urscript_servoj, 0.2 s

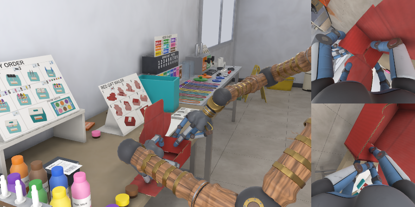R joints 53 65 -108 120 28 -66 87, 679 -96 817, 57 21 -79, 82 -20 54, 0, tips 0 28 160, 34 5 189, -3 37 190, -32 4 190. L joints 53 39 -69 84 90 -78 -73, 707 118 813, 5 -84 -54, 0 54 -84, 97, tips 0 44 178, 81 1 181, 0 -73 179, -68 0 179. Torso joints 300. Base. Camera 265 1083 1377, 40 -87 -29, -91 -42 0
servoj([0.9227, 1.1342, -1.8894, 2.0992, 0.4840, -1.1542, 1.5208]) # right
rq_move(255) # right
set_thumb([0.000, 0.028, 0.160]) # right
set_index([0.034, 0.005, 0.189]) # right
set_middle([-0.003, 0.037, 0.190]) # right
set_ring([-0.032, 0.004, 0.190]) # right
servoj([0.9274, 0.6860, -1.2102, 1.4738, 1.5766, -1.3555, -1.2797]) # left
rq_move(128) # left
set_thumb([0.000, 0.044, 0.178]) # left
set_index([0.081, 0.001, 0.181]) # left
set_middle([0.000, -0.073, 0.179]) # left
set_ring([-0.068, 0.000, 0.179]) # left
set_torso([0.300])
set_base([0.000, 0.000, 0.0000])

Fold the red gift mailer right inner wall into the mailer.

servoj([0.8889, 1.1795, -1.8403, 2.0329, 0.7292, -1.1343, 1.4561]) # right
set_thumb([0.000, 0.029, 0.159]) # right
set_index([0.030, 0.003, 0.188]) # right
set_middle([0.000, 0.031, 0.189]) # right
servoj([0.9285, 0.6759, -1.2057, 1.4607, 1.5869, -1.3525, -1.2980]) # left
rq_move(121) # left
set_thumb([0.000, 0.049, 0.180]) # left
set_index([0.075, 0.001, 0.182]) # left
set_middle([0.000, -0.072, 0.178]) # left
set_ring([-0.055, 0.002, 0.177]) # left
set_torso([0.301])
set_base([0.000, 0.000, 0.0001])
